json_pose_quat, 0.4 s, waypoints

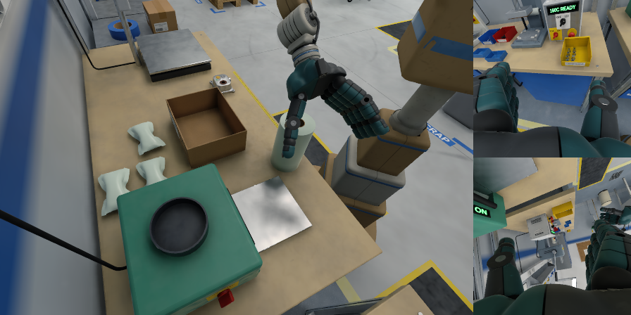R 461 -357 1163, 65 52 -55, -47 85 24, 156, tips 0 -96 181, 43 93 184, 14 93 184, -14 93 184, -43 93 184. L 621 257 1012, 79 -42 -45, -53 -83 -16, 156, tips 0 97 180, 43 -93 183, 14 -93 183, -14 -93 183, -43 -93 183. Camera 856 -449 1529, -57 -18 -80, -34 94 3
{"right": {"position": [0.461, -0.357, 1.163], "rotation": [0.419, -0.166, 0.865, 0.222], "gripper": 0.156, "thumb": [0.000, -0.096, 0.181], "index": [0.043, 0.093, 0.184], "middle": [0.014, 0.093, 0.184], "ring": [-0.014, 0.093, 0.184], "little": [-0.043, 0.093, 0.184]}, "left": {"position": [0.621, 0.257, 1.012], "rotation": [0.079, 0.804, -0.280, 0.519], "gripper": 0.156, "thumb": [0.000, 0.097, 0.180], "index": [0.043, -0.093, 0.183], "middle": [0.014, -0.093, 0.183], "ring": [-0.014, -0.093, 0.183], "little": [-0.043, -0.093, 0.183]}}

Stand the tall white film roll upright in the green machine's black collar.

{"right": {"position": [0.423, -0.406, 1.131], "rotation": [0.528, -0.026, 0.848, 0.050]}, "left": {"position": [0.622, 0.257, 1.012], "rotation": [0.079, 0.804, -0.279, 0.520]}}
